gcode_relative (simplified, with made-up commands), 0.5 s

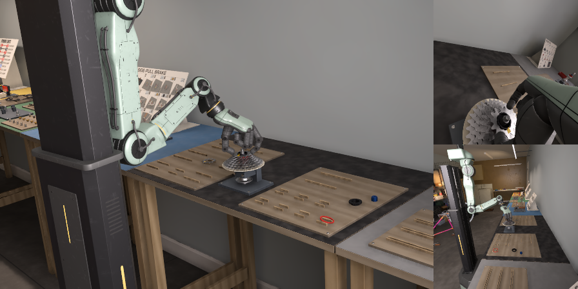R 463 -79 112, 6 1 -100, 48 -88 2, 32, tips 20 21 136, 21 91 137, 8 54 76, -13 51 68. Base. Camera -893 -1220 691, 70 65 -29, 66 -75 -8

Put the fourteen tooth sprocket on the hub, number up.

G91 G1 X-0.2 Y-0.1 Z1.5 A0.0 B0.0 C0.0 S33.9
M100 (thumb) -0.6 -5.4 2.2
M100 (index) -0.7 5.6 1.5
M100 (middle) 0.0 -0.5 2.0
M100 (ring) 0.0 -0.3 0.9
